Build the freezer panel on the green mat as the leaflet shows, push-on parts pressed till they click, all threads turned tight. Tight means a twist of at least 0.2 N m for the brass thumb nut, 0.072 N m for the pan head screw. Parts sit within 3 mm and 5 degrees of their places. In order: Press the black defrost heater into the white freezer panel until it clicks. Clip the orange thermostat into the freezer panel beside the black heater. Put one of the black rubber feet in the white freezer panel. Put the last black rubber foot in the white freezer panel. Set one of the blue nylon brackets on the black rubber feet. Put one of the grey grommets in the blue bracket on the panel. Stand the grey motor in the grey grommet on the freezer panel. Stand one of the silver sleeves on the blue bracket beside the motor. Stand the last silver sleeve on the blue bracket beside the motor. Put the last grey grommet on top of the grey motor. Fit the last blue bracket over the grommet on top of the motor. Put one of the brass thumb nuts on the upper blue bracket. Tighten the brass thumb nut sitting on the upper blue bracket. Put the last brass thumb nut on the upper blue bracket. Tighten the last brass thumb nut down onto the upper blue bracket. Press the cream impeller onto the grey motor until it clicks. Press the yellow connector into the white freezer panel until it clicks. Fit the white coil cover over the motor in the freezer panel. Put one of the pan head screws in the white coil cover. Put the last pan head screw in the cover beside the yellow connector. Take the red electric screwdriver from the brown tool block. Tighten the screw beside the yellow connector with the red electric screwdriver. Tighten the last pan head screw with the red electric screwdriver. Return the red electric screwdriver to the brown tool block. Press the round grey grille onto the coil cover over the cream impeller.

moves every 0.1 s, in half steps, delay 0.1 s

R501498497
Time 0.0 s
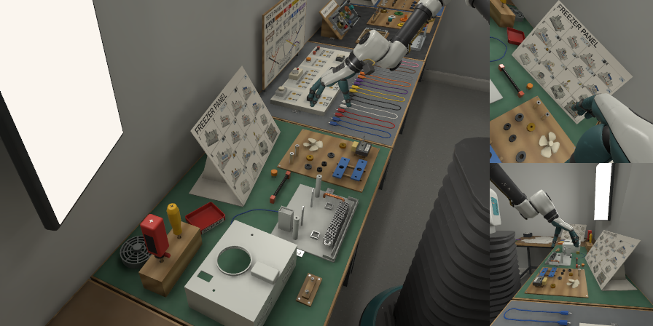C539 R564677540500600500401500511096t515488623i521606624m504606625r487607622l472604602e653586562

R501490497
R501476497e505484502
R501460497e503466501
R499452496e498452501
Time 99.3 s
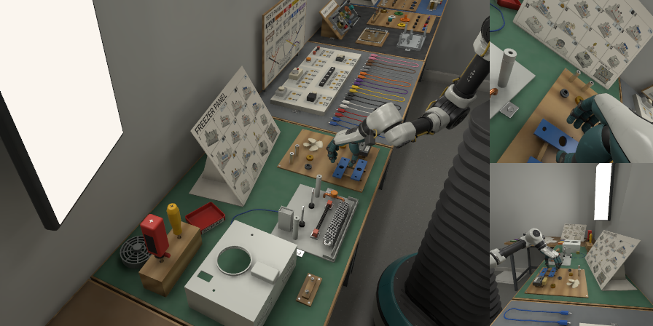C539 R574720515500600500411500545044t515517624i521576625m504576625r487577622l473579609e666689541

R501530498
R501520498
R501508498
hold
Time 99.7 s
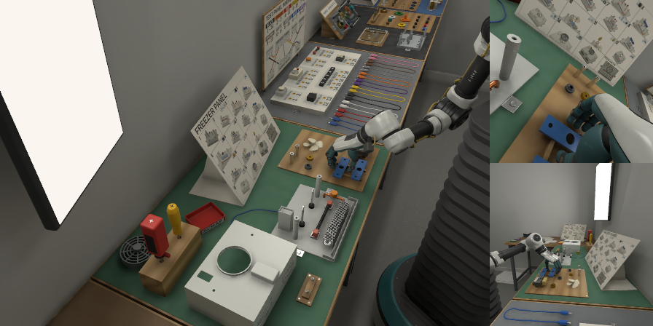C539 R574725515500600500411500545044t515517624i521576625m504576625r487577622l473579609e667689541

hold
Rt500505500i500495500m500495500r500495500l500494500
hold
Rt500505500i500495500m500495500r500494500l500494500
Rt500504500i500495500m500495500r500494500l500495500
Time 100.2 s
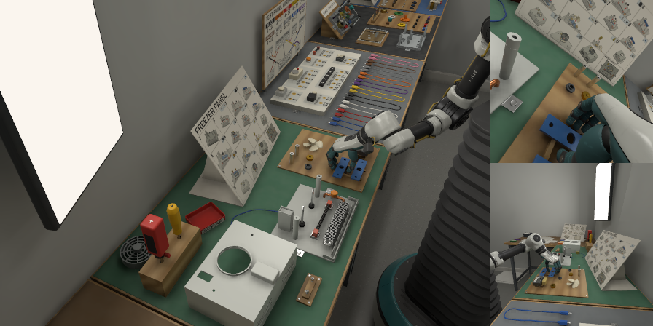C539 R574725515500600500411500545036t515521624i521572625m504572625r488573622l472573609e667689541

Rt500504500i500495500m500495500r500494500l500495500
Rt500504500i500494500m500495500r500494500l500495500
R501498498t500505500i500494500m500495500r500499499l500495500
Rt500502500i500499500m500499500r500498499l500495500
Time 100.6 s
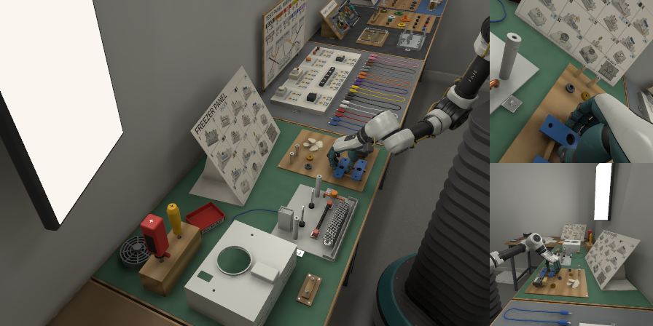C539 R574725515500600500411500545028t515524625i521567626m504567625r487569623l472568609e667689541

Rt501510497i500496498m500499499r500497499
Rt501518495i500492497m500497498
Rt502523493i500489497m500495498r500497499
Rt501520494i500488497m500494498
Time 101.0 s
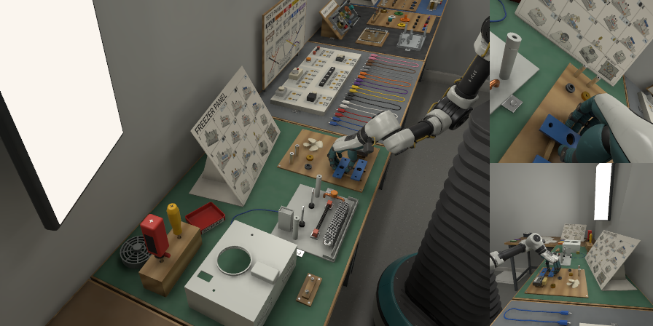C539 R574725515500600500411500545026t515526624i521567625m504567625r487567622l472563609e667689541

Rt501520494i499487496m501493498
hold
hold
R495470485
